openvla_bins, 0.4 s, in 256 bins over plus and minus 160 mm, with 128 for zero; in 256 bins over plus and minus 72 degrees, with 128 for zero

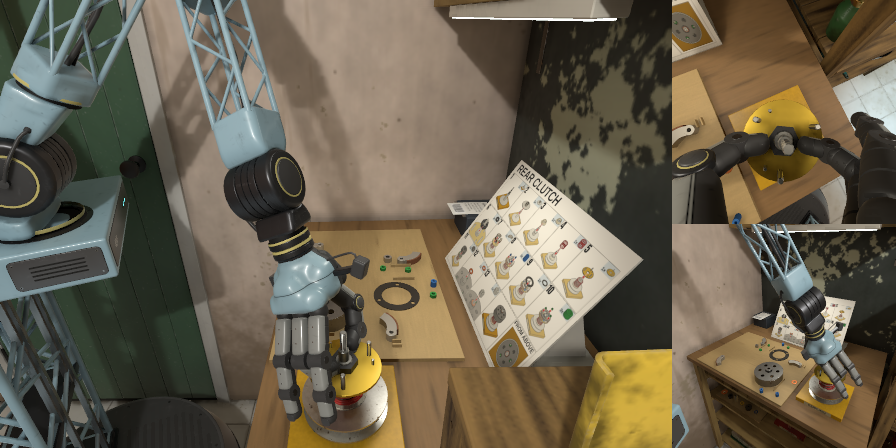R 11 200 592, 38 91 18, -49 37 -79, 33, tips 0 -30 158, 30 96 176, 0 27 160, -30 94 176. Camera 570, -4 -89 -46

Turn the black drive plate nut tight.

128 128 128 128 133 131 31 128 128 128 128 128 128 128 128 128 128 128 128
